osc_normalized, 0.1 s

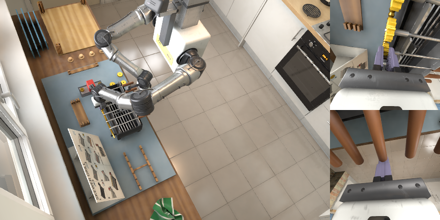R 253 91 969, 0 1 -100, 1 -100 -1, 0. L 532 90 989, 0 0 -100, -100 0 0, 11. Base. Camera 757 857 2454, -34 -35 -87, -87 46 16

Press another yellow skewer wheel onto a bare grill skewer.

[-0.032, 0.002, -0.001, 0.000, 0.000, 0.000, 0.98, 0.029, -0.001, 0.009, -0.009, -0.024, 0.001, 1.00, 0.000, 0.000, 0.000]
